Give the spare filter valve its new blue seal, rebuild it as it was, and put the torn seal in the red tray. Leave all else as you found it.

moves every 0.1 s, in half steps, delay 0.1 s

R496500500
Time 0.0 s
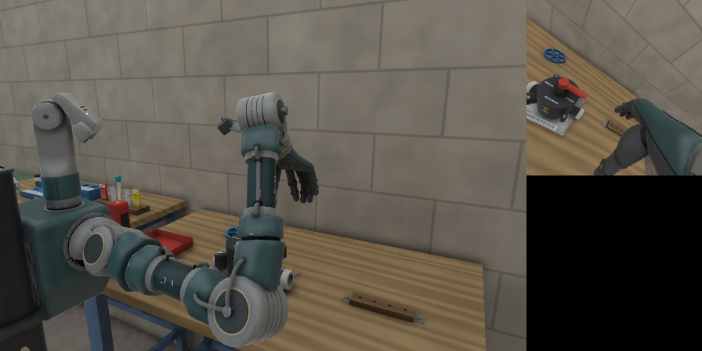C514 R511561439500600501557499582096t515488623i521606624m504606625r487607622l472604602e492583377

R497496501
R498490499e500492500
R497482498e500484500
R496476500e498476499
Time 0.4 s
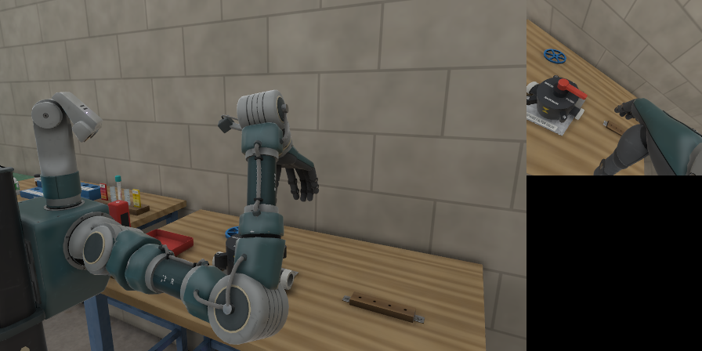C514 R512559439500600501557499582096t515488623i521606624m504606625r487607622l472604602e493582377

R496468500e500468500
R496460500e500460500
R498454499e500454500
R498446499e502448501
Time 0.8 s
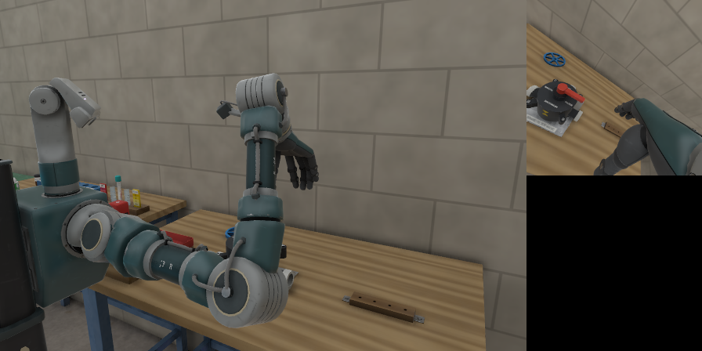C514 R511552439500600501558499582096t515488623i521606624m504606625r487607622l472604602e492575377

R496444500e502446504
R496448500e502450504
R497458498e500458500
R498458499e500458500
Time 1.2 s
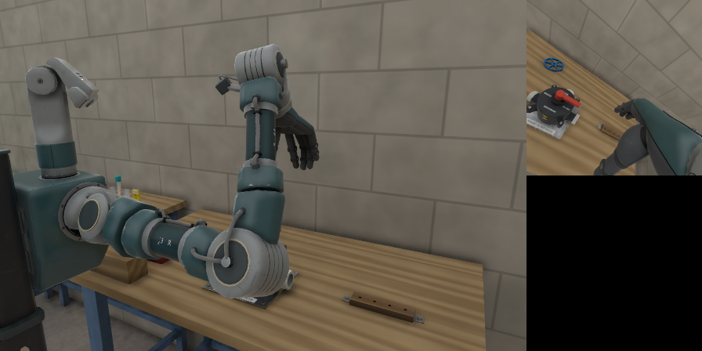C514 R511541439500600501557499582096t515488623i521606624m504606625r487607622l472604602e493564377

R497458501e500458500
R496458500e500458500
R496456500e500458500
R497458498e500458500
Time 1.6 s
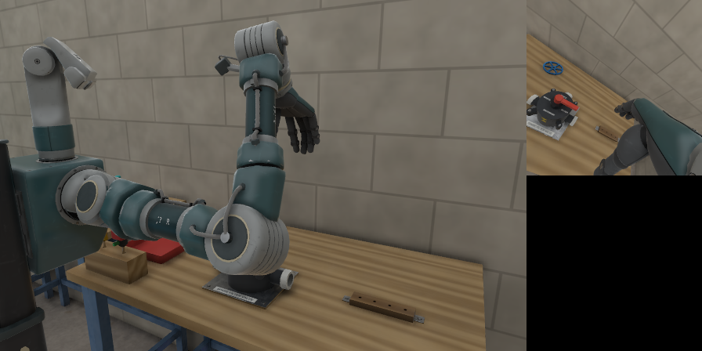C514 R511532439500600501557499582096t515488623i521606624m504606625r487607622l472604602e493555377

R497460498e500460500
R497460498e500460500
R496456500e502458501
R496460500e500460500
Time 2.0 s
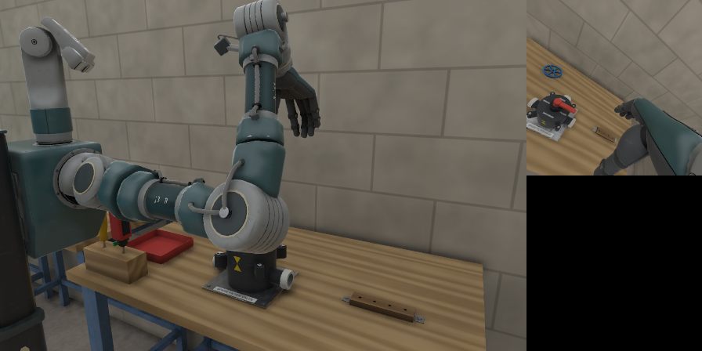C514 R511523439500600501557499582096t515488623i521606624m504606625r487607622l472604602e493546377

R496460500e500460500
R497460501e500460500
R497460501e500460500
R497458498e500458500
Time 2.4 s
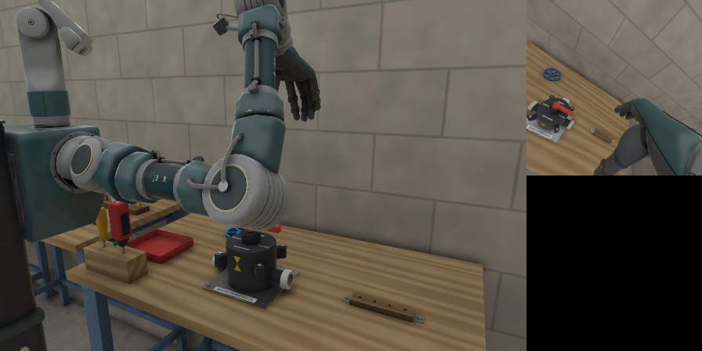C514 R511514439500600501557499582096t515488623i521606624m504606625r487607622l472604602e493537377

R497456498e500458500
R496458500e500460500
R496460500e500460500
R496460500e500460500
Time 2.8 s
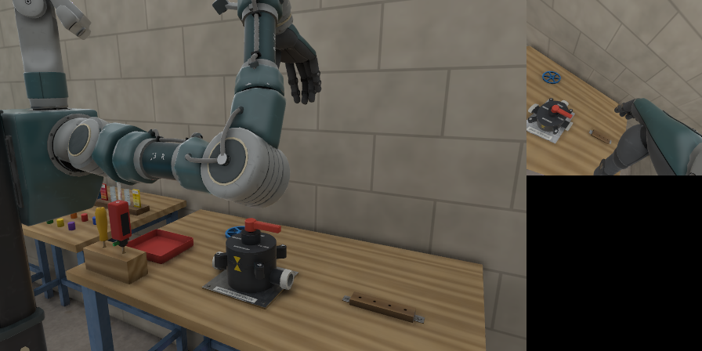C514 R511505439500600501557499582096t515488623i521606624m504606625r487607622l472604602e493528377

R496460500e500460500
R496460500e500460500
R497458498e500460500
R497458498e500458500
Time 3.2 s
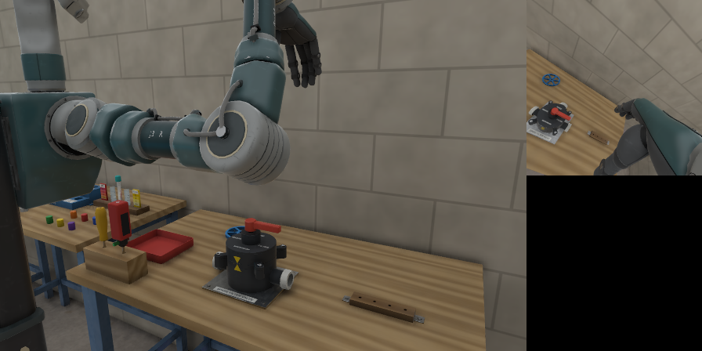C514 R511496439500600501557499582096t515488623i521606624m504606625r487607622l472604602e493520377

R496458500e500458500
R496458500e500458500
R496462500e498462499
R497470498e498468496
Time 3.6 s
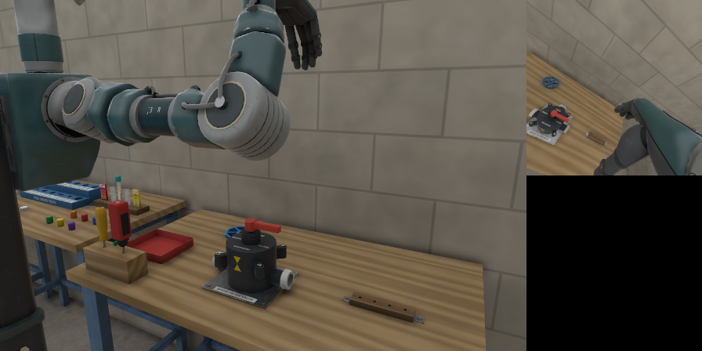C514 R511487439500600501557499582096t515488623i521606624m504606625r487607622l472604602e493511377

R497478498e498478496
R496486500
hold
hold
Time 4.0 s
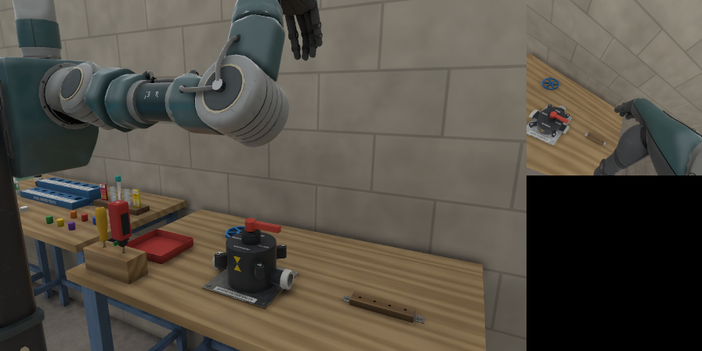C514 R511484439500600501558499582096t515488623i521606624m504606625r487607622l472604602e492506377

hold
hold
B498497501
B493491503
B485482506
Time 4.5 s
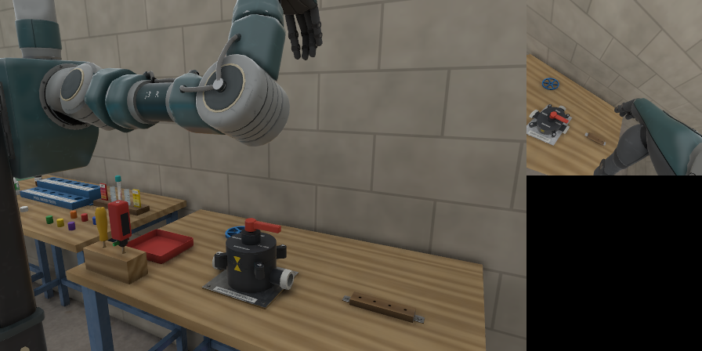C514 R511484439500600501557500582096t515488623i521606624m504606625r487607622l472604602e493506377

B478472509
B472465511
B469461512
B468459513
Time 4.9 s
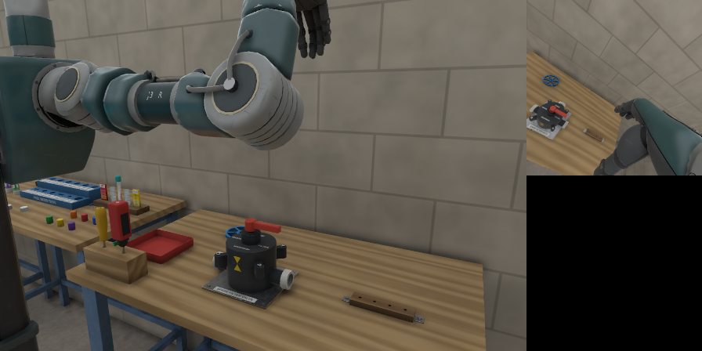C514 R515484428500600501556499583096t515488623i521606624m504606625r487607622l472604602e498506366

B469459513
B471463513
B475468511
B480475508
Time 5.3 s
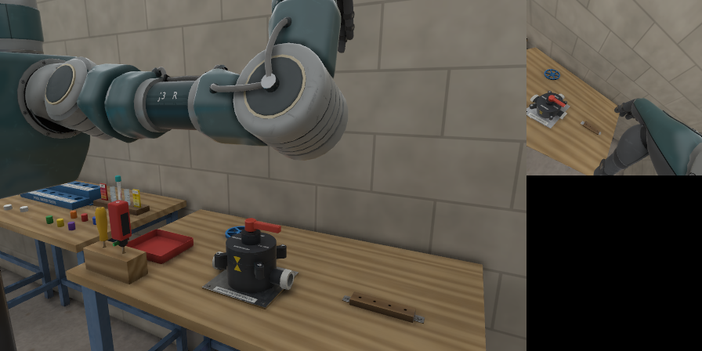C514 R522484412500600501552499585096t515488623i521606624m504606625r487607622l472604602e507505350

B487483505
B494493502
hold
hold
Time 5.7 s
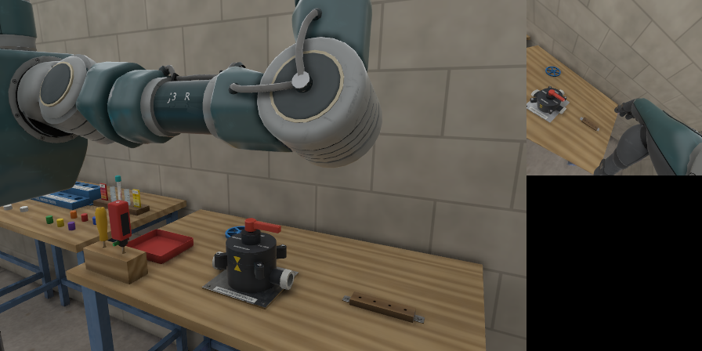C514 R525484405500600501551499586096t515488623i521606624m504606625r487607622l472604602e512505343

hold
hold
hold
hold
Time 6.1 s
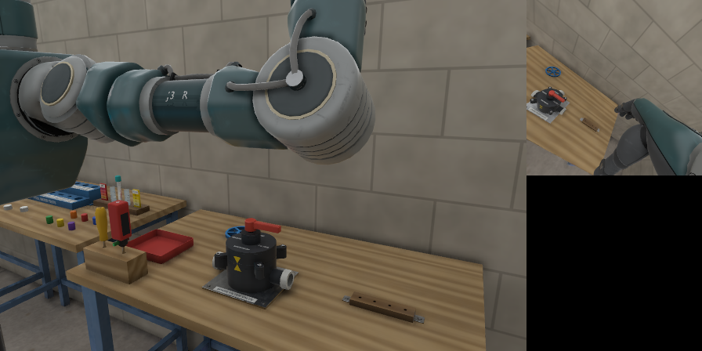C514 R525484407500600501551499586096t515488623i521606624m504606625r487607622l472604602e511505343

hold
hold
hold
hold
